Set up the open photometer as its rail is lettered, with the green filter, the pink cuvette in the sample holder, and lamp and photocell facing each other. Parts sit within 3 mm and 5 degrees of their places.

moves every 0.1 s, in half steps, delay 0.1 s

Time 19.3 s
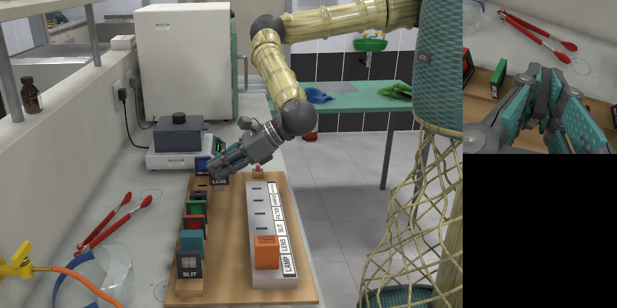C524 R492608468416555500500500600010e530544586

R555508409
R553508408
R554510406
R552512410
R551514414
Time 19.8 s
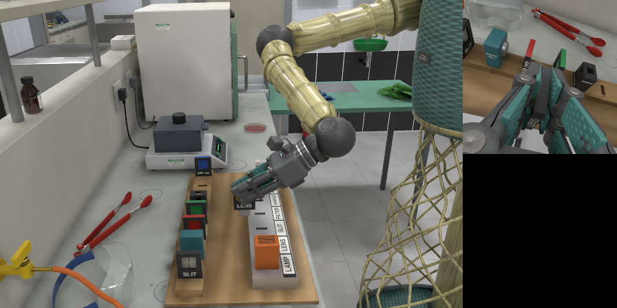C524 R506611443416555500500500600010e533550560

R546516423
R532524450
R514528477
R504518495
hold
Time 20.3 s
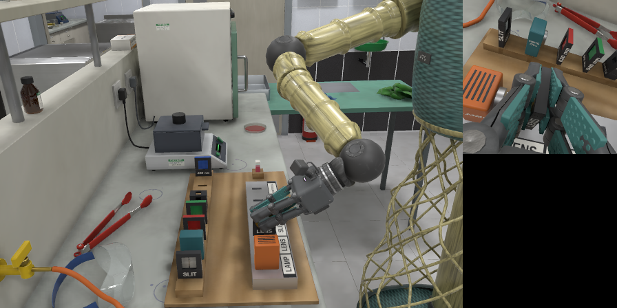C524 R515617428416555500500500600010e539555543

hold
hold
hold
R499504502
R499508502
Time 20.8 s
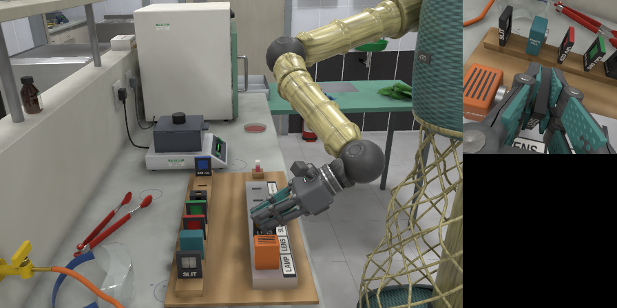C524 R515617429416555500500500600010e539556543

R500510500
R501512498
R500512500
R500510500
R500510500
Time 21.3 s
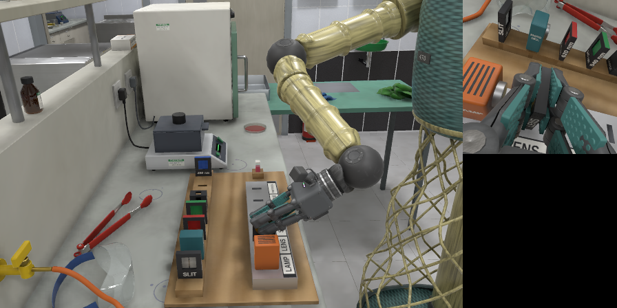C524 R515620429416555500500500600010e540557542

R502512501
R502512501
R500510500
R500508500
hold
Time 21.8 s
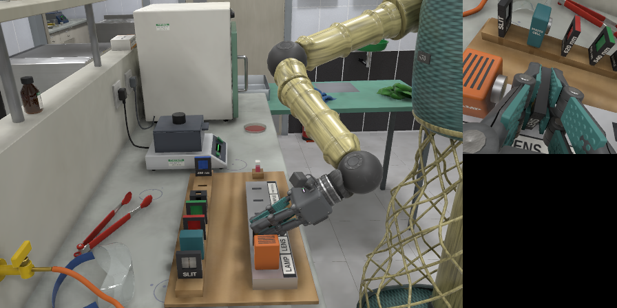C524 R515623429416555500500500600010e540559542

hold
R500500500
hold
hold
R500500500500500500515
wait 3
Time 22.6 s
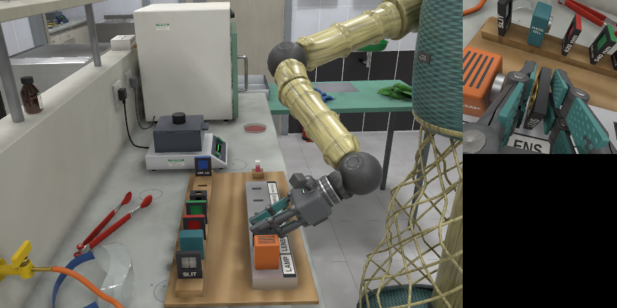C524 R515624429416555500500500600026e540559542

hold
hold
R496480499
R490458499
R477436498
R464424494501500498500
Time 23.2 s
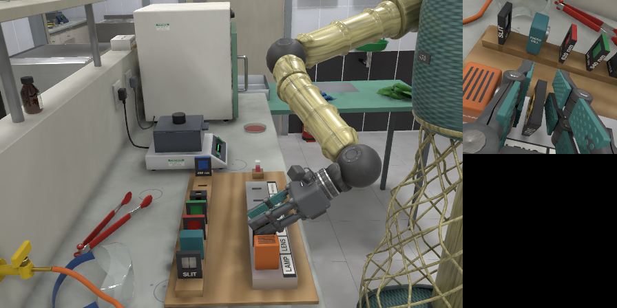C524 R513618428416555500500500600025e540557543

R444430478
R431450461499500497500
R423480448
R422508439501500498500
R428526439
